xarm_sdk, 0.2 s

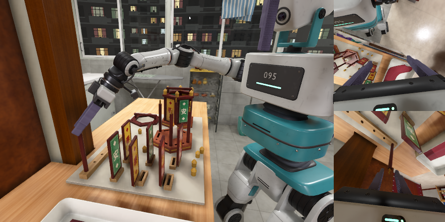R 769 -119 201, 64 2 -77, -4 100 0, 40. L 330 200 455, 0 0 -100, 0 100 0, 128. Base. Camera 645 440 442, -28 -90 -34, -95 30 1
right.set_servo_cartesian([769.1, -119.3, 200.6, -179.7, 40.0, -177.8])
right.set_gripper_position(267)
left.set_servo_cartesian([330.1, 200.5, 454.7, -179.9, 0.0, -179.9])
left.set_gripper_position(850)
base.move(0.0, 0.0, 0.0)

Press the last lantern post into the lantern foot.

right.set_servo_cartesian([769.2, -119.5, 200.6, -179.7, 40.0, -177.8])
right.set_gripper_position(1)
base.move(0.1, 0.0, 0.0)
